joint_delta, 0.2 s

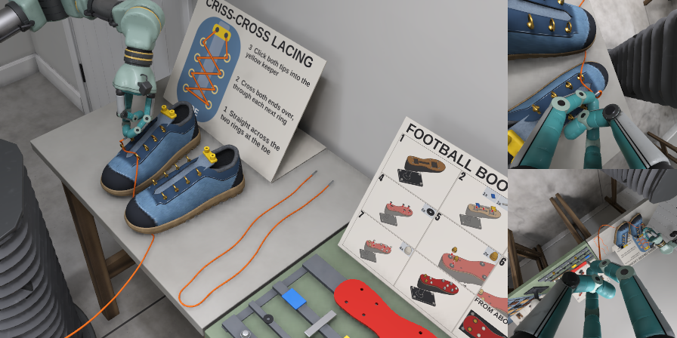R joints 113 112 -57 96 -112 151 68, 194 -533 282, 50 52 -69, 30 65 70, 7, tips 0 24 113, 5 2 145, -5 2 145. L joints 99 38 -91 92 -85 102 -120, 459 107 118, -30 -41 -86, -73 -48 48, 9, tips 0 -28 102, 4 -1 145, -5 -1 145. Torso joints 204. Base. Camera 460 -954 1000, 18 69 -70, 97 -26 0

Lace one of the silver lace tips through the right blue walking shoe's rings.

R467511523484525487485503t500500498i487499494m513498494 L503499500499501503499510t500500500i483502490m518503489 T497 B500500500
